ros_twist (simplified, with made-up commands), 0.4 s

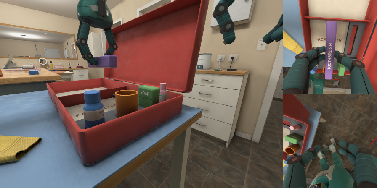R 381 -242 198, 0 0 -100, -49 -87 0, 46, tips 0 -32 145, 12 31 146, -12 31 146. L 540 58 158, 0 1 -100, 58 -82 -1, 17, tips 0 17 145, 12 -17 147, -12 -17 146. Base. Head -8 15. Camera 186 -14 146, 96 -14 -26, -14 -99 0

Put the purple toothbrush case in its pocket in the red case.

right_twist: {linear: {x: 0.000, y: 0.000, z: 0.000}, angular: {x: 0.00, y: 0.00, z: 0.00}}
right_gripper: {position: 0.046}
right_thumb: {thumb_x: 0.000, thumb_y: 0.000, thumb_z: 0.000}
right_index: {index_x: 0.000, index_y: 0.000, index_z: 0.000}
right_middle: {middle_x: 0.000, middle_y: 0.000, middle_z: 0.000}
left_twist: {linear: {x: 0.000, y: 0.000, z: 0.000}, angular: {x: 0.00, y: 0.00, z: 0.00}}
left_gripper: {position: 0.002}
left_thumb: {thumb_x: 0.000, thumb_y: 0.000, thumb_z: 0.000}
left_index: {index_x: 0.000, index_y: 0.000, index_z: 0.000}
left_middle: {middle_x: 0.000, middle_y: 0.000, middle_z: 0.000}
cmd_vel: {linear: {x: 0.000, y: -0.007}, angular: {z: -0.043}}
head: {pan: 0.00, tilt: 0.00}
